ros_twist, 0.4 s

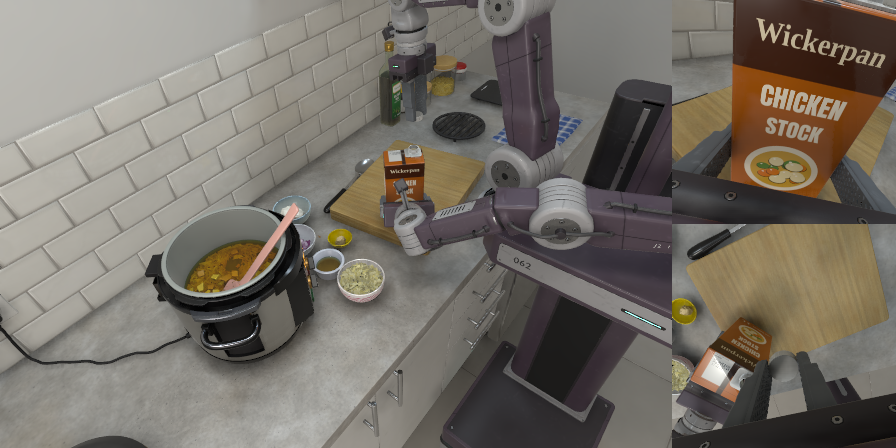R -12 -483 302, 0 11 -99, -100 4 0, 30. L 83 -449 111, -68 -59 -42, -65 76 0, 91. Camera 755 32 807, -49 -55 -68, -67 73 -10

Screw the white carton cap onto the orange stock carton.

right_twist: {linear: {x: 0.000, y: 0.000, z: 0.000}, angular: {x: 0.00, y: 0.00, z: 0.00}}
right_gripper: {position: 0.000}
left_twist: {linear: {x: 0.002, y: 0.001, z: 0.001}, angular: {x: 0.00, y: 0.00, z: 0.00}}
left_gripper: {position: 0.110}
